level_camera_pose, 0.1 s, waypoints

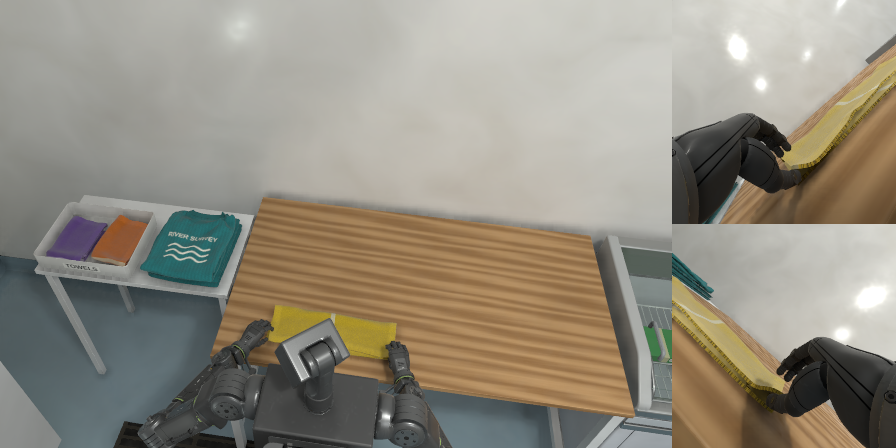R 230 1616 969, -12 72 69, -11 -70 71, 27, tips 13 19 105, 18 59 106, 3 59 105, -10 59 102, -23 61 92. L -179 1618 1037, 40 72 57, -39 69 -61, 26, tips 12 -20 105, 18 -58 105, 3 -59 105, -10 -59 102, -23 -61 92. Base. Camera 1651, 2 72 69, 100 -3 0
R557904492488572569489430571027t500500500i500500500m500500500r500500500l500500500 L455905509540572557461569439026t500500500i500500500m500500500r500500500l500500500 B500500500

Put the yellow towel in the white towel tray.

R558903490t500501500m500499500 L454904507540572557461569439026i500501500
